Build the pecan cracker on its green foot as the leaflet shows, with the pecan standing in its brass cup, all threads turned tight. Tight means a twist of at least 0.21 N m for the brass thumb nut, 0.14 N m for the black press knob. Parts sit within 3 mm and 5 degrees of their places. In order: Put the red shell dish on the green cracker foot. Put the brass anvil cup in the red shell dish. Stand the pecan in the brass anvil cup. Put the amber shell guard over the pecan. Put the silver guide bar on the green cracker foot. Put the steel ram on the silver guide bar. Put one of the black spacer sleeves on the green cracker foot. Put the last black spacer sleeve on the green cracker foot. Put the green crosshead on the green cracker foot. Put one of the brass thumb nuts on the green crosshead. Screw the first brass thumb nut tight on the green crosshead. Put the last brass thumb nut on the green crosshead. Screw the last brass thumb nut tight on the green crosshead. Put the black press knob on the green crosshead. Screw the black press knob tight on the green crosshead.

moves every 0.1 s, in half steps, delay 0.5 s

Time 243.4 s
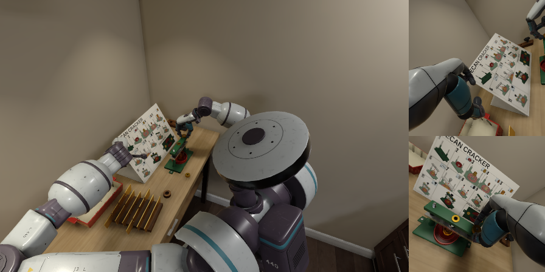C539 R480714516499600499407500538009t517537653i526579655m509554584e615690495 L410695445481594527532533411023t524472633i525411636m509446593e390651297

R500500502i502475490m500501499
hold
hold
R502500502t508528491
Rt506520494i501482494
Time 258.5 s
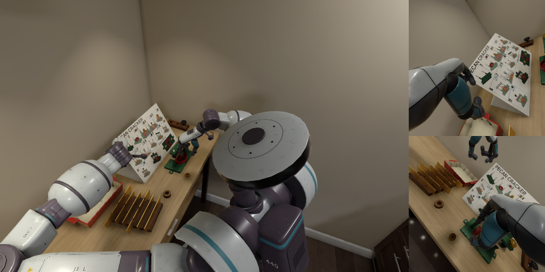C539 R488715475499600502400499497023t522528653i522588655m509554593e624688492 L410696445481594527532533411023t524472633i525411636m509446593e390651297

R500528498
hold
hold
hold
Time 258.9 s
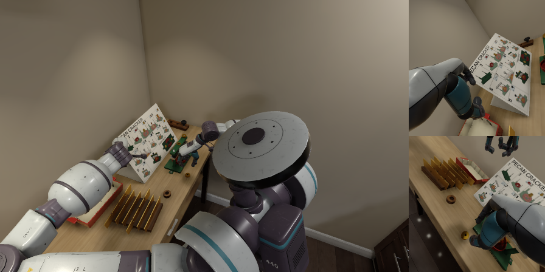C539 R489732469501600500400501492023t522528653i522588655m509554593e626693490 L410695445481594527532533411023t524472633i525411636m509446593e390651297

R500518500
R502538500500500502500e507504495
R502544500e509506495
R500534500e505508494
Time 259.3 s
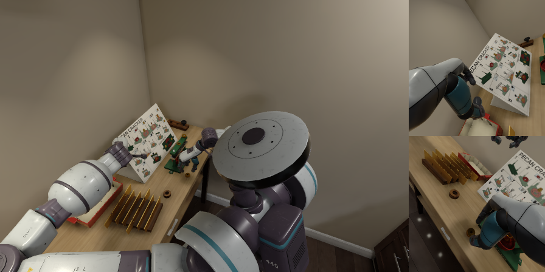C539 R489740468500600500400500492023t522528653i522588655m509554593e627696488 L410695445481594527532533411023t524472633i525411636m509446593e390651297

R500520498
R500506500
hold
R500500500t500502500i500499500
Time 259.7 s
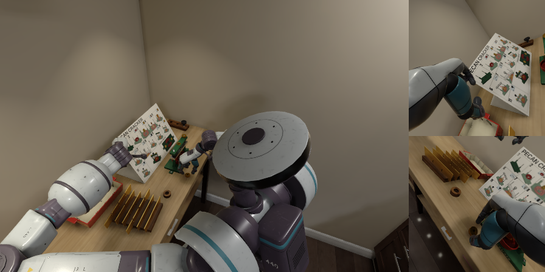C539 R489744468500600500400500492023t522528653i522588655m509555593e627697488 L410696445481594527532533411023t524472633i525411636m509446593e390651297

Rt500506500i501495500
Rt500509500i501492500
Rt500511500i501490500
Rt500503499i500497499m500500499
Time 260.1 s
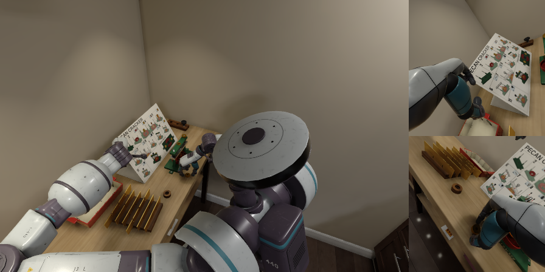C539 R489749468500600500400500492023t522528653i522588655m509555593e628698487 L410696445481594527532533411023t524472633i525411636m509446593e390651297

Rt501507498i501493498m500500496
Rt501512496i502489496
Ri502488497m500500496
Rt501512497m500500496
Rm500500496
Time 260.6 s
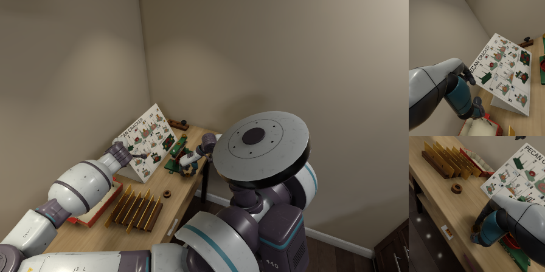C539 R489749468500600500400500492012t522536654i523581655m509555593e628698487 L410695445481594527532533411023t524472633i525411636m509446593e390651297

Rm500500496
Rm500500496
hold
R500496500m500500496
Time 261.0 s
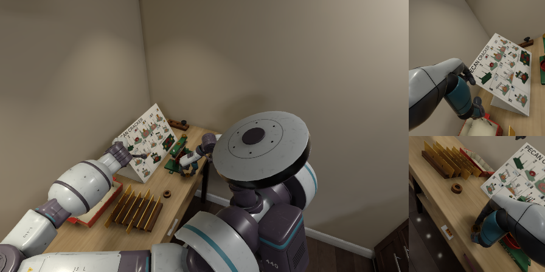C539 R489749468500600500400500492010t522537653i524580654m509555589e628698487 L410696445481594527532533411023t524472633i525411636m509446593e390651297

R500482500
R500464500
R498440502m500501498
R494420503
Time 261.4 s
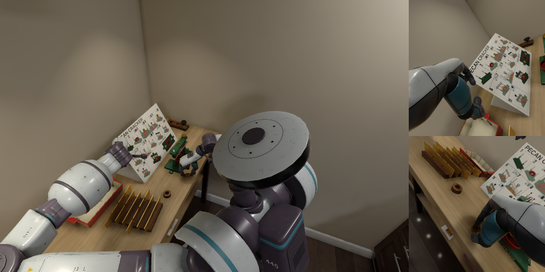C539 R489749468500600500400500492010t522537653i524580654m509555583e628698487 L410695445481594527532533411023t524472633i525411636m509446593e390651297

R489410507
R485408511
R476410520500504498500
R468416525500508498500
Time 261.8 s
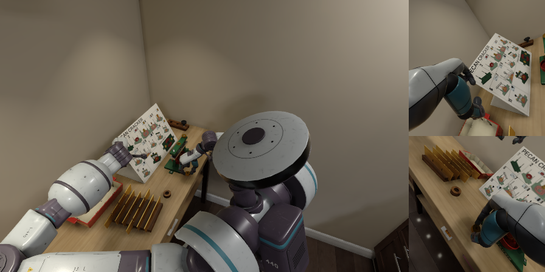C539 R489743468500600500400500492010t522537653i524580654m509555580e628697487 L410696445481594527532533411023t524472633i525411636m509446593e390651297

R453426534500514500500e438494522
R444438543500518500500e430496522
R440452545500520500500e428500519
R442468541502520500500
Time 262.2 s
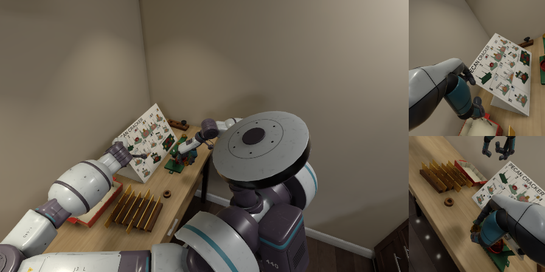C539 R486724470499600500400499492011t522537653i524580654m509556579e624692491 L410695445481594527532533411023t524472633i525411636m509446593e390651297

R457490530502512500500
R476510518
R491512507
R498504502502500502500
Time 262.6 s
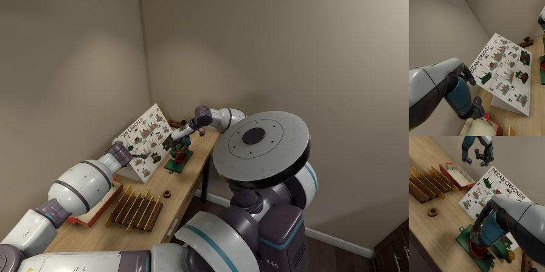C539 R476708478500600500400500503011t522537653i524580654m509556579e611691495 L410696445481594527532532411023t524472633i525411636m509446593e390651297

R500500500
hold
hold
R500504500
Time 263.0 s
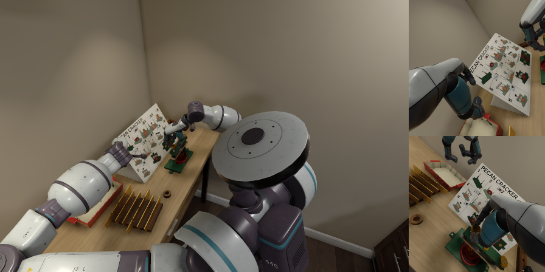C539 R468707483500600500401500511011t522537653i524580654m509556579e600693497 L410696445481594527532532411023t524472633i525411636m509446593e390651297

R500508498502500502500
R500510498
R500508498
R500506500
R500506500
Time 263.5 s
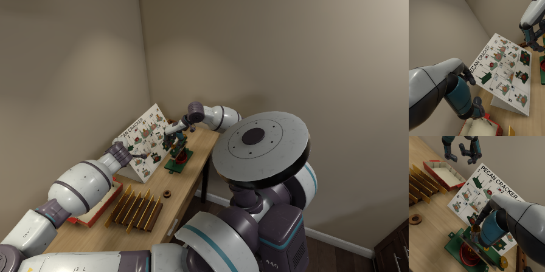C539 R468707483499600501401499511011t522537653i524580654m509556579e600693497 L410695445481594527532533411023t524472633i525411636m509446593e390651297

R500506500
R500506500
R500508500
R500510500
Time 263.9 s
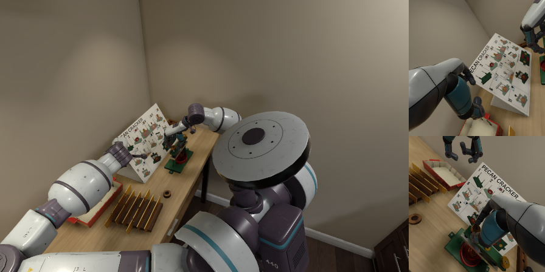C539 R468709483498600501401498511011t522537653i524580654m509556579e601694497 L410695445481594527532533411023t524472633i525411636m509446593e390651297

R500510500
R500508500
hold
hold
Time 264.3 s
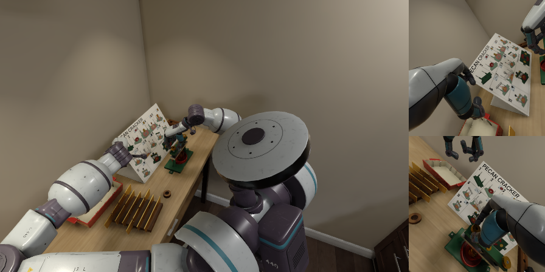C539 R468711483498600501401498511011t522537653i524580654m509556579e601694497 L410696445481594527532533411023t524472633i525411636m509446593e390651297

Rt502513497i502487497m500500501
Rt500501499i500499499m500500502
Rt499495500i500505500m500500503
Rt495496500i505504500m500500503
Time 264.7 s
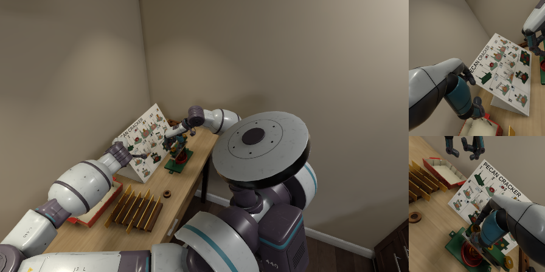C539 R468713483498600501401498511011t522537653i524580654m509556579e602695496 L410696445481594527532533411023t524472633i525411636m509446593e390651297

Rt488500500i511500500m500500503
Rt483506500i516494500m500500503
Rt484510500i514491500
Rt493510500i507491500m500500502
Rt504512499i498489498
Rt512514499i493486496
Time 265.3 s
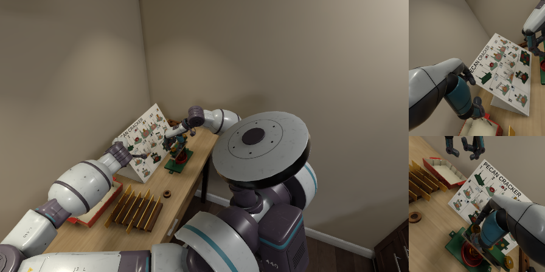C539 R468713483498600501401498511016t520533653i525583654m509556582e602695496 L410696445481594527532533411023t524472633i525411636m509446593e390651297

Rt514509500i493489497m500500501
Ri494491497
Rt514509499m500500501
Rt513509498i493490496
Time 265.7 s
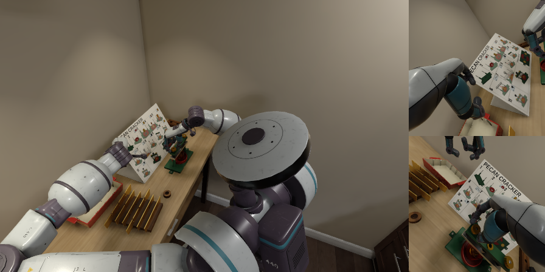C539 R468713483498600501401498511004t502541653i542575654m509556585e602695496 L410695445481594527532533411023t524472633i525411636m509446593e390651297

R500502498t514510496i493490495m500500501
Rt514511496i492490495
Rt514513496i493489495
Rt514514495i494488495
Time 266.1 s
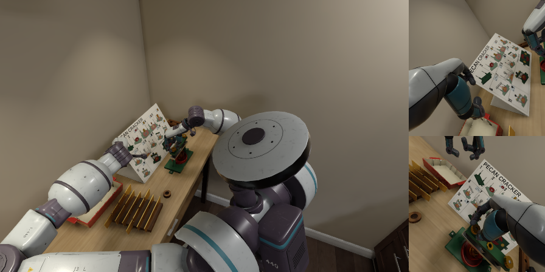C539 R468713484498600501401498511001t507543654i538573655m509556586e602695496 L410695445481594527532533411023t524472633i525411636m509446593e390651297

Ri496487495
Rt505499500i496501500
Rt503497500i498503500
Rt501495500i499505500
